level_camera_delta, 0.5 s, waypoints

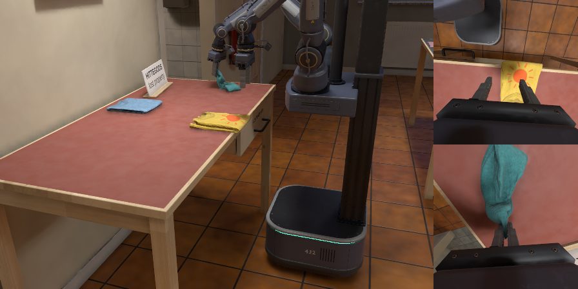R -21 485 2154, -15 98 10, -55 0 -83, 7. L 105 401 1596, 0 100 0, -34 0 -94, 60. Base. Camera 1364, -1 38 92, 100 2 0

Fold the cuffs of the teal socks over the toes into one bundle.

R527488479515511519499 L500500500
